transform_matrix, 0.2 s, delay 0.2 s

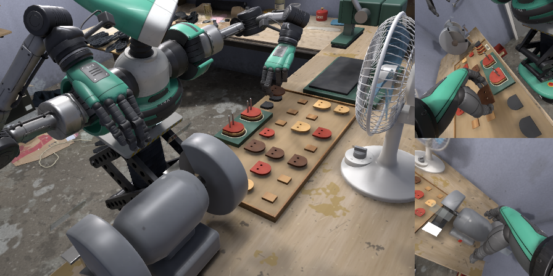R 420 -347 289, -1 0 -100, 100 0 -1, 96, tips 15 -12 123, 21 106 124, 4 106 125, -13 107 122, -28 104 102. L 412 227 106, 0 -1 -100, 0 100 -1, 47, tips 15 -14 124, 24 -75 126, 6 -76 125, -9 -40 58, -21 -40 53. Base. Camera 919 -663 637, -56 61 -57, 78 62 -11
right matrix: -0.001 1.000 -0.007 0.420 1.000 0.001 -0.001 -0.347 -0.001 -0.007 -1.000 0.289; gripper: 0.096; thumb: 0.015 -0.012 0.123; index: 0.021 0.106 0.124; middle: 0.004 0.106 0.125; ring: -0.013 0.107 0.122; little: -0.028 0.104 0.102
left matrix: -1.000 -0.002 -0.004 0.412 -0.002 1.000 -0.014 0.227 0.004 -0.014 -1.000 0.106; gripper: 0.047; thumb: 0.015 -0.014 0.124; index: 0.024 -0.075 0.126; middle: 0.006 -0.076 0.125; ring: -0.009 -0.040 0.058; little: -0.021 -0.040 0.053
base: 0.000 0.000 0.000

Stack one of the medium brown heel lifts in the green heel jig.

right matrix: -0.001 1.000 -0.007 0.421 1.000 0.001 -0.001 -0.347 -0.001 -0.007 -1.000 0.290
left matrix: -1.000 -0.002 -0.005 0.386 -0.001 1.000 -0.020 0.162 0.005 -0.020 -1.000 0.105; gripper: 0.032; thumb: 0.016 -0.028 0.122; index: 0.023 -0.066 0.124; middle: 0.006 -0.069 0.124; ring: -0.010 -0.042 0.056; little: -0.021 -0.041 0.051
